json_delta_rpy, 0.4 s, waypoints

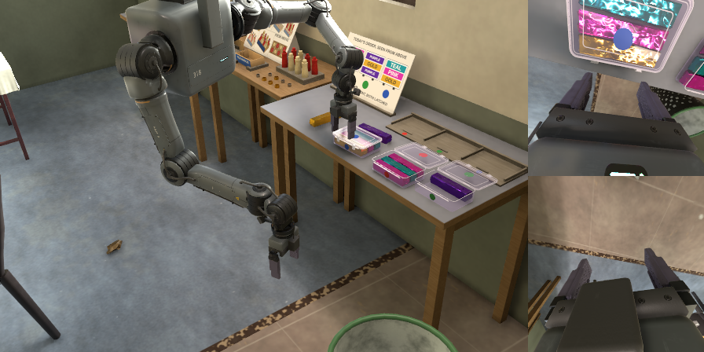R 474 -210 752, 0 0 -100, 0 -100 0, 94. L 357 393 894, 0 0 -100, 95 -32 1, 77. Base. Camera 1171 -1214 1857, -50 67 -54, 82 56 -6

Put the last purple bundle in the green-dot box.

{"right": {"position": {"x": -0.1, "y": 0.0, "z": -0.1}}, "left": {"position": {"x": 6.4, "y": 26.7, "z": 6.7}, "rotation": {"roll": -1.8, "pitch": -0.5, "yaw": 14.8}, "grip": 0.46}}
